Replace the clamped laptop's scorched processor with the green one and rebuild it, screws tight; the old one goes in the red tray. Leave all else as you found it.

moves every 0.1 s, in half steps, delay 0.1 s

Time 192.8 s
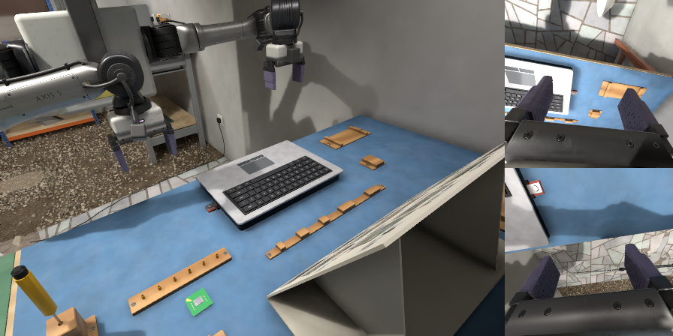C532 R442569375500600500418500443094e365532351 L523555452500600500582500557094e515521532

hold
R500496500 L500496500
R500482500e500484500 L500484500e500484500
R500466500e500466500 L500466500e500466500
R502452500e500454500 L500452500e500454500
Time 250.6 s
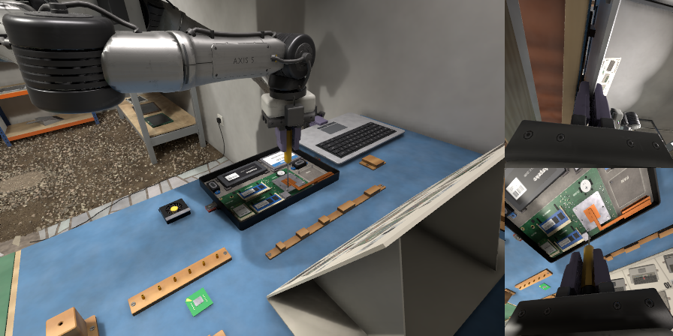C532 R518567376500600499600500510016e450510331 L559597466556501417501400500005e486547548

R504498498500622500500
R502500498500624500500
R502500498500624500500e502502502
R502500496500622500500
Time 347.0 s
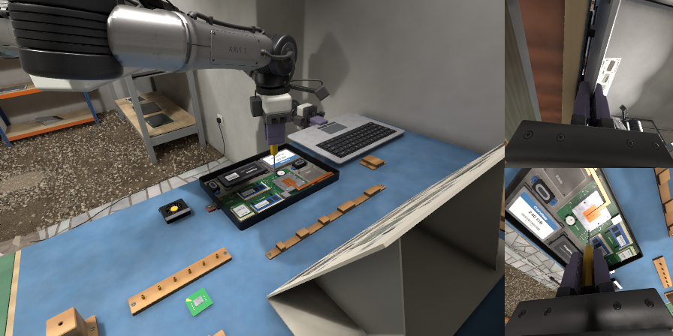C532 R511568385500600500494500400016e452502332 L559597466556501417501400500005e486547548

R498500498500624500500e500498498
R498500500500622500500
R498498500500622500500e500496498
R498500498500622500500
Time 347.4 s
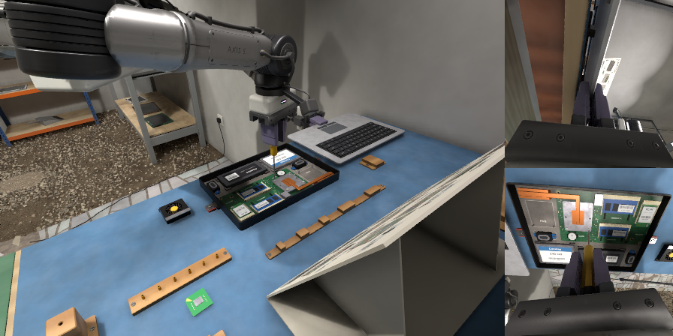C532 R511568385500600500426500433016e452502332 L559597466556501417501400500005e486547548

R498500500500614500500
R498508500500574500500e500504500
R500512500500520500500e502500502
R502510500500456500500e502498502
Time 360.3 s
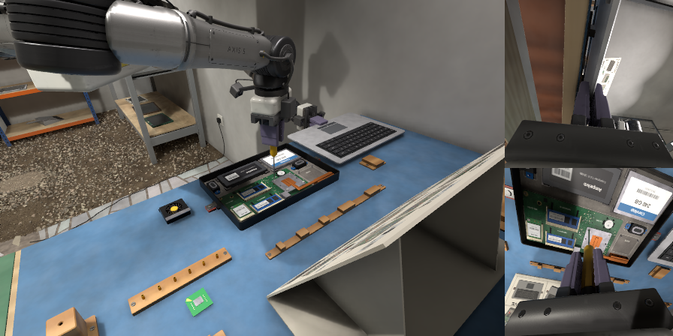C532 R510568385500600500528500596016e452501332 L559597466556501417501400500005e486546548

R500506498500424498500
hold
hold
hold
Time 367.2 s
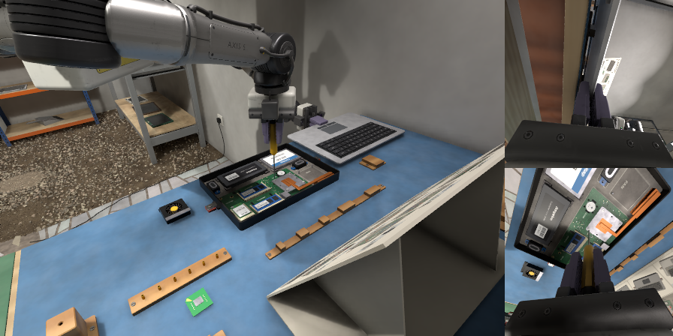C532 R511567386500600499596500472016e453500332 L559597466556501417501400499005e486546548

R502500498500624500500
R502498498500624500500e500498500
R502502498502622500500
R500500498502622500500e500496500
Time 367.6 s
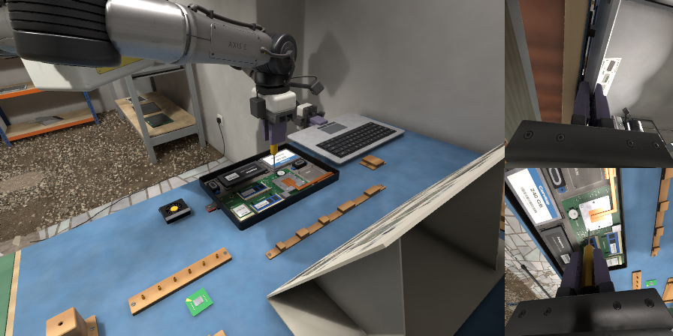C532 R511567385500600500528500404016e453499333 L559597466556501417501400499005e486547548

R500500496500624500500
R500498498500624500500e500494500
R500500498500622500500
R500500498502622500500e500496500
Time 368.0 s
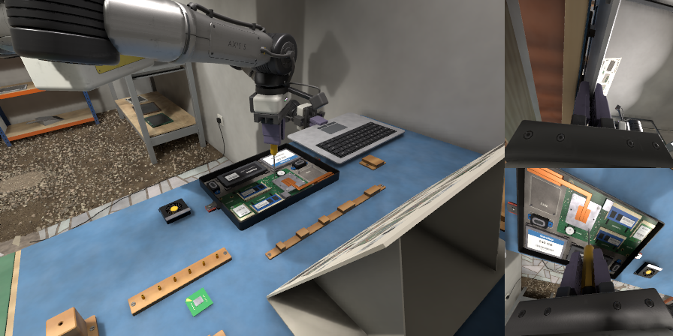C532 R511567385500600500451500413016e453499332 L559597466556501417501400500005e486547548

R498502498502624500500
R496500498500624500500e498496498
R496500500500614500500
R498506500500572500500
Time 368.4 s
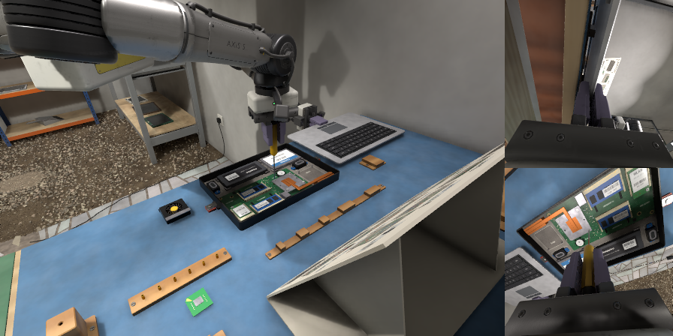C532 R510568385500600500402500483016e452498332 L559597466556501417501400500005e486547548

R500512500500520500500
R502510500500456500500e502504502
R502506500500406500500e502502502
R502506500500380498500
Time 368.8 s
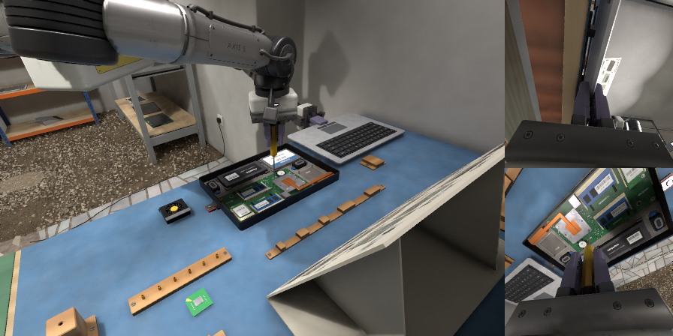C532 R511568385500600500402500482016e452499332 L559597466556501417501400500005e486547548

R502506502498376498500e502502502 Le500502502
R502506502498376498500
R500506502500374500500
R500506502500374500500e500506500
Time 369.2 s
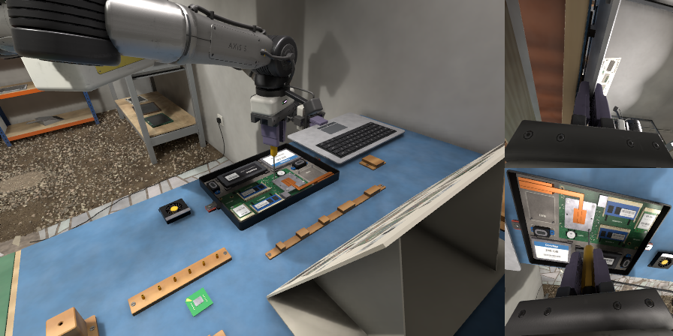C532 R511568385500600500452500412016e453499333 L559597466556500417500400500005e486547548

R500506502500374500500
R500506502500376500500e502502502
R498506500500376498500
R498506500500374498500e500500500
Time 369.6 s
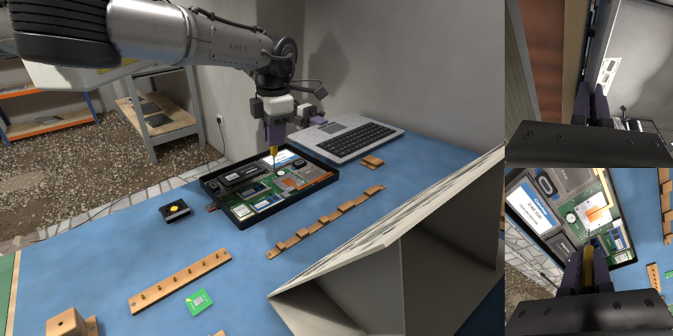C532 R511568385500600500538500408016e453500333 L559597466556501417501400499005e486547548

R498506502498374500500
R498506502498374500500
R498506500498376498500e500504500
R498506498500376498500
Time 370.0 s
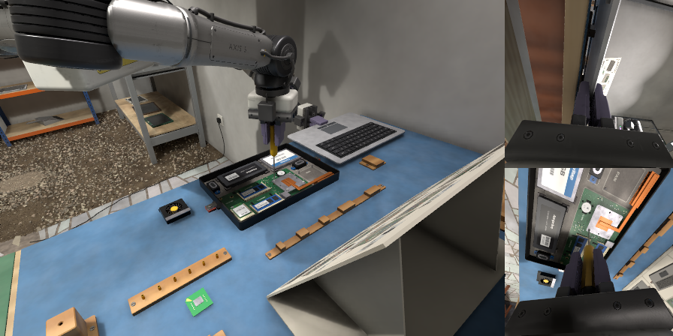C532 R511568386500600500596500472016e453500333 L559597466556501417501400500005e486547548

R498506498500374500500e500502500
R500506498498374500500
R498506498498374498500e500500500
R498506498500376498500
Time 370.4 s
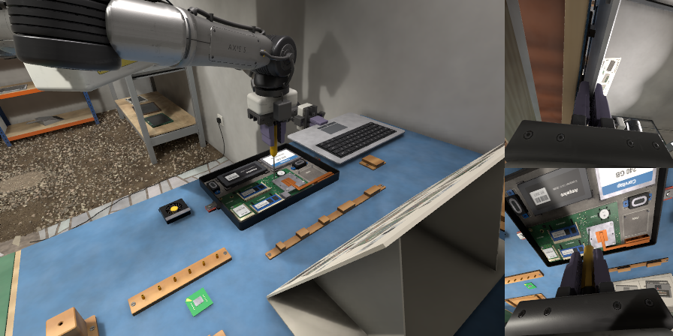C532 R510568386499600500582500558016e453500332 L559597466556501417501400500005e486547548

R500506498500374498500e498500498
R500506498498374498500
R500506498498382498500
R500506498500424498500
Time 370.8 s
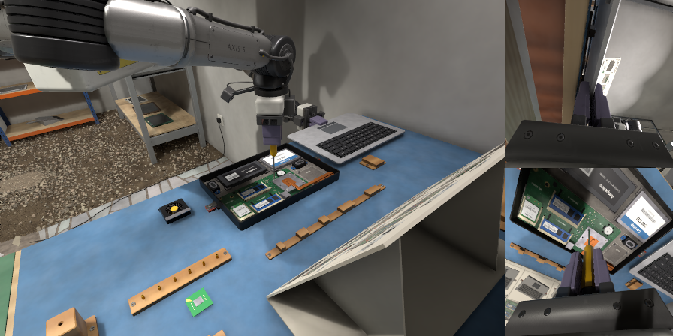C532 R510568385500600500506500600016e452500332 L559597466556501417501400500005e486547548

hold
hold
hold
R500500500
R500494500498506500500
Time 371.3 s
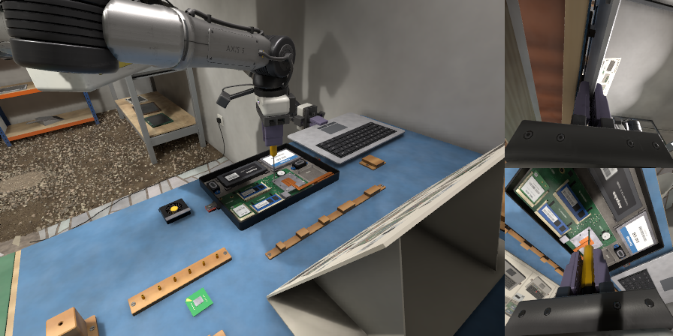C532 R510568385500600500484500599016e452501332 L559597466556501417501400500005e486547548

R500492502500548500500e502490502
R500496502500594500500e502486504
R500500502500618500500
R500500504500622500500
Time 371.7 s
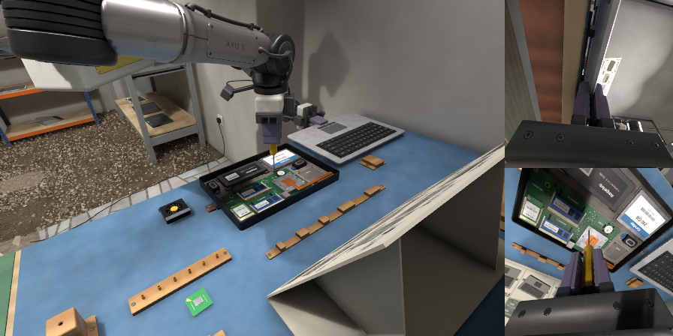C532 R510568385500600500529500596016e452499332 L560597466556500417500400500005e486547548

R502496502500622500500
R504500500500622500500e502496502
R504500502500624500500
R502500502500624500500e502496502
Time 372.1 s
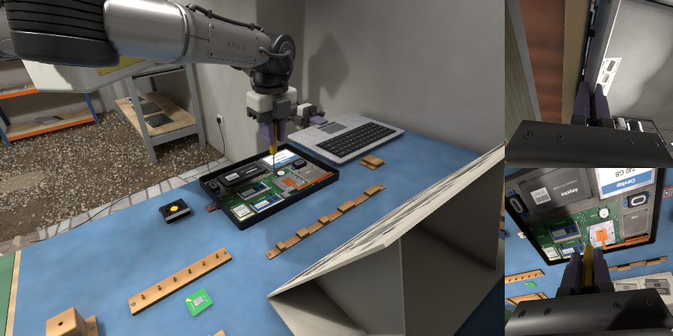C532 R510567386500600500593500538016e452499332 L559597466556501417501400499005e486547549

R502502500500622500500
R502500500500622500500e500492502
R502502500502624500500 Le498506504
R502498498500624500500
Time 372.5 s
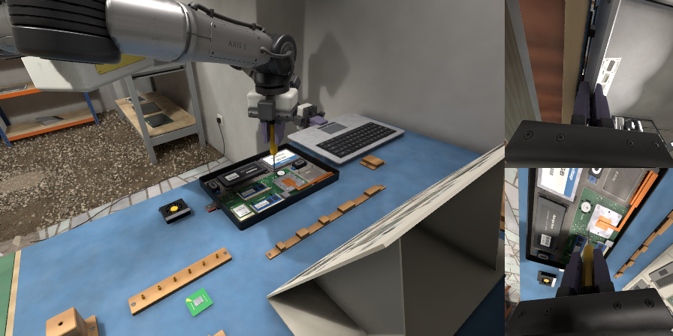C532 R511568386500600500587500451016e453498333 L559597466556500417500400500005e486547548

R502496496500622500500
R502502498500622500500
R502498498500622500500
R500500498500624500500e500498500
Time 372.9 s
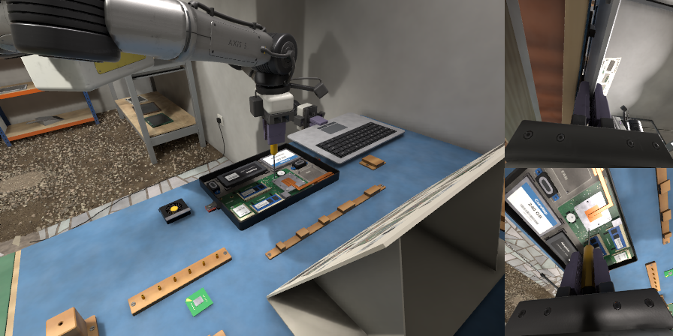C532 R511567385500600500517500401016e453498333 L559597466556501417501400500005e486547548

R500500498500624500500
R500500498500622500500e498496498
R498500498502622500500
R498500498500624498500e496492496
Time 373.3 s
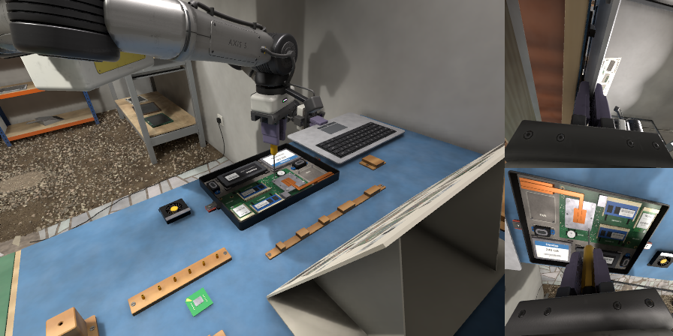C532 R511567385500600500434500425016e453498333 L559597466556501417501400500005e486547548

R498500498500624500500
R500500500500614500500e500490502
R500506500500574500500
R500512500500520500500
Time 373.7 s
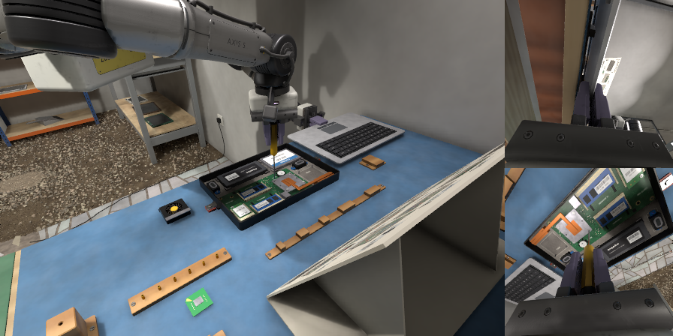C532 R511568385500600500400500499016e453497333 L559597466556500417500400500005e486547548

R500510500500454500500
R500508500500404500500
R500508502500382500500e500506500
R500508502500376500500e502502502
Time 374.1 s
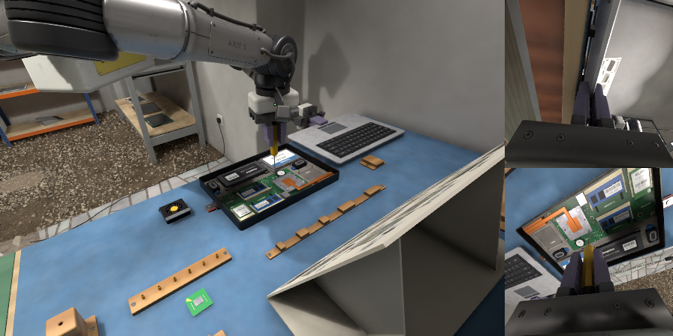C532 R511568385500600500408500461016e453497333 L559597466556501417501400500005e486547549

R500508502500374500500e502504502
R498508502498374500500e502506502
R498508502498374500500e500506500
R498510500498376500500e500506500
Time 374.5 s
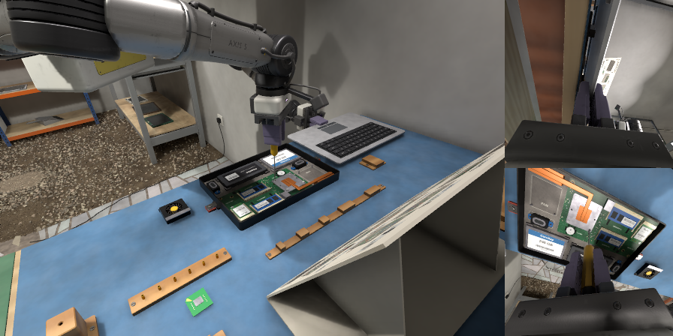C532 R511568385500600500473500404016e453497333 L560597466556500417500400500005e486547549

R498508500498376500500e500506500
R498508500498374500500e500508500 Le500498498
R498508500498374500500e500504500
R498508498498374500500e500502500
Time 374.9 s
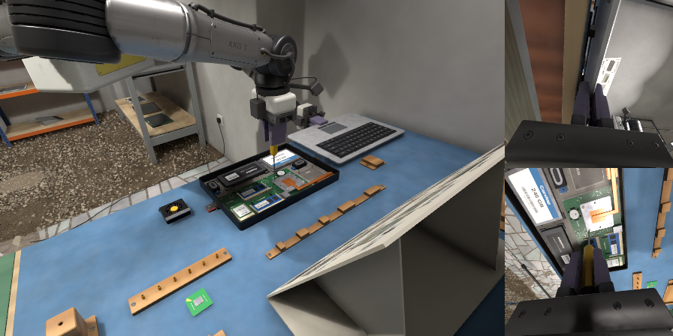C532 R511568386500600500558500419016e453498333 L559597466556501417501400499005e486547549

R498508498498374500500e500504500
R498508498498376498500e500508498
R498508498498376498500e500506498 Le500498496
R498510498498374498500e500502500
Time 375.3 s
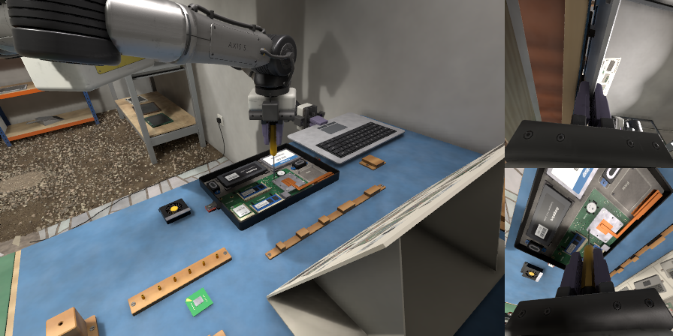C532 R510568386500600500600500494016e453499333 L559596466556501417501400499005e486547548

R498506498500374500500
R498506498500376498500
R498506498500376498500e498502498
R498506498498376498500
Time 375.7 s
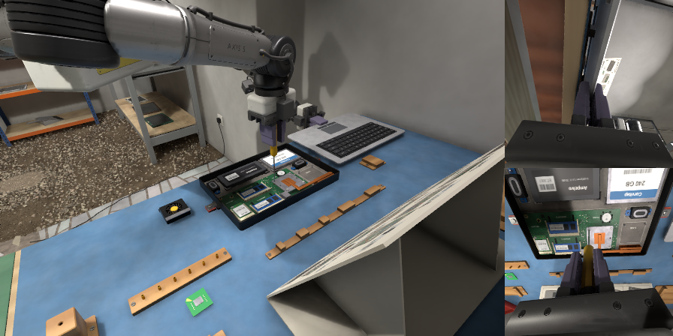C532 R510568385500600500558500581016e452499332 L559597466556501417501400500005e486547549

R500506498498376498500
R500506498498384500500e500502500
R500506498500424500500
hold
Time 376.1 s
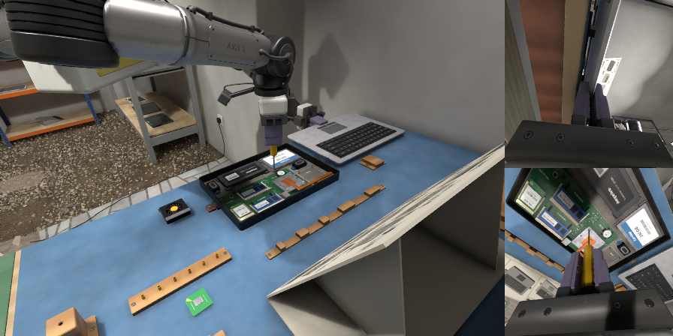C532 R510568385500600500486500599016e452499332 L559597466556501417501400500005e486547549

R500506500500494498500
hold
R500506500
R500500498
R498494498500508500500
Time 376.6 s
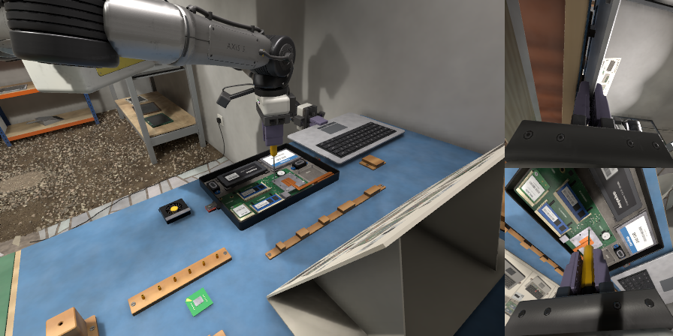C532 R510568385500600500484500599016e452499332 L559597466556501417501400500005e486547549

R500492500500550500500
R500496502500594500500
R500500504500618500500e502498502
R500500504500622500500
